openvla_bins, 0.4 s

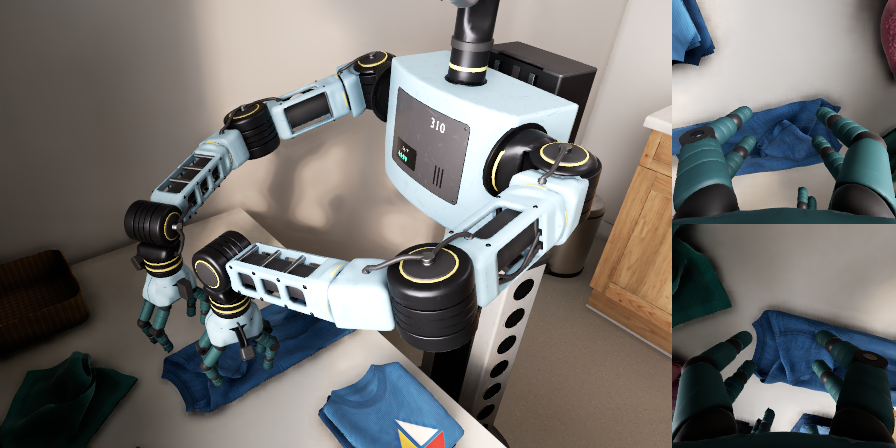R -281 185 907, 1 85 53, 58 -44 69, 65, tips 18 -41 131, 19 41 131, -19 41 131, -19 -40 131. L -159 229 836, -1 81 59, -91 23 -33, 66, tips 18 41 131, 19 -41 131, -19 -41 131, -19 40 131. Base. Camera 759, 3 -83 -56

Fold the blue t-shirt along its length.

120 131 125 127 159 147 151 128 128 128 128 128 128 128 128 128 128 128 128 99 135 121 130 104 115 151 128 128 128 128 128 128 128 128 128 128 128 128 128 128 128
